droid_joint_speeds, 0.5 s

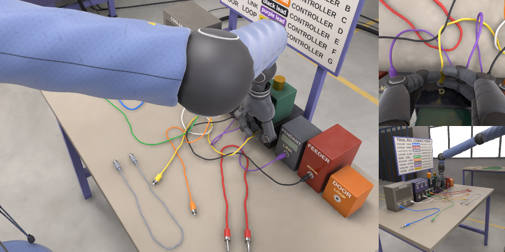R joints 77 54 -101 76 -63 -6 36, 825 -549 47, 9 -2 -100, 25 97 0, 4, tips 0 -14 159, 15 10 161, -15 15 161. Torso joints 855. Base. Camera 94 -925 874, 53 47 -70, 66 -75 0

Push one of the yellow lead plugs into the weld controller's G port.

[0.01, 0.02, 0.00, 0.04, -0.03, -0.02, 0.02, 0.88, 0.000, -0.042, 0.017, 0.000, 0.038, 0.009, 0.000, 0.039, 0.010, 0.000, 0.000, 0.000, 0.000]
